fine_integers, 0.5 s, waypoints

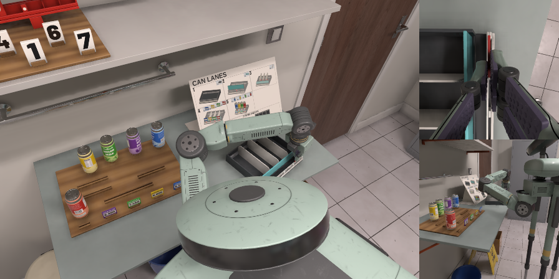R 296 -570 72, -2 -34 -94, -100 3 0, 2. Base. Camera 20 252 948, 47 -51 -72, -71 -71 4
29578,-57038,7165,19912,-20599,3483,215,0,0,0

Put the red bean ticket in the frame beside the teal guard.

29417,-57091,6491,19912,-20602,3481,0,-8,-9,-1
